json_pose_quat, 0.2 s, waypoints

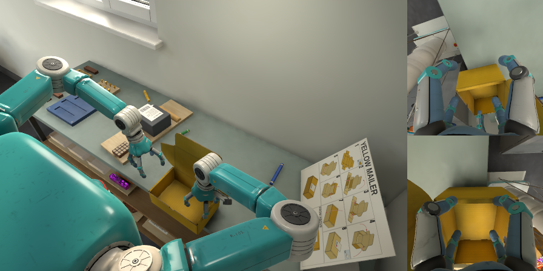R 381 -188 895, -1 6 -100, -69 73 5, 85, tips 0 -49 123, 48 0 123, 0 49 123, -49 0 123. L 382 66 925, 0 -25 -97, 87 48 -12, 104, tips 0 60 123, 48 0 123, 0 -57 123, -58 0 123. Base. Camera -2 -419 1699, 59 37 -72, 56 -83 3
{"right": {"position": [0.381, -0.188, 0.895], "rotation": [0.006, -0.369, 0.929, 0.031], "gripper": 0.085, "thumb": [0.000, -0.049, 0.123], "index": [0.048, 0.000, 0.123], "middle": [0.000, 0.049, 0.123], "ring": [-0.049, 0.000, 0.123]}, "left": {"position": [0.382, 0.066, 0.925], "rotation": [0.063, 0.497, 0.858, -0.109], "gripper": 0.104, "thumb": [0.000, 0.060, 0.123], "index": [0.048, 0.000, 0.123], "middle": [0.000, -0.057, 0.123], "ring": [-0.058, 0.000, 0.123]}, "base": [0.000, 0.000, 0.000]}

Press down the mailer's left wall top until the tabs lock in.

{"right": {"position": [0.381, -0.187, 0.885], "rotation": [0.018, -0.368, 0.929, 0.038], "gripper": 0.084, "index": [0.043, 0.000, 0.125]}, "left": {"position": [0.384, 0.023, 0.926], "rotation": [0.031, 0.433, 0.898, -0.071], "gripper": 0.095, "thumb": [0.000, 0.057, 0.123], "index": [0.049, 0.000, 0.123], "middle": [0.000, -0.052, 0.123], "ring": [-0.053, 0.000, 0.123]}}
